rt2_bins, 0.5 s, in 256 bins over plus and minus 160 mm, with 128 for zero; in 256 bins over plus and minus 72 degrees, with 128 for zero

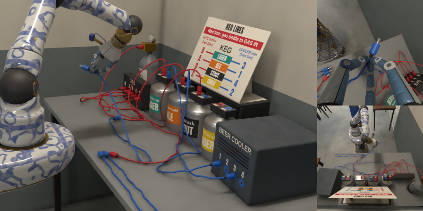R 401 320 1052, -42 48 -77, 75 66 0, 3, tips 0 -13 148, 5 5 148, -7 6 147. Base. Camera -122 -1206 1478, 45 83 -33, 89 -46 6

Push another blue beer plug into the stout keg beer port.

0 149 104 141 121 122 143 255 128 128 128 128 128 128 128 128 128 128 128 128
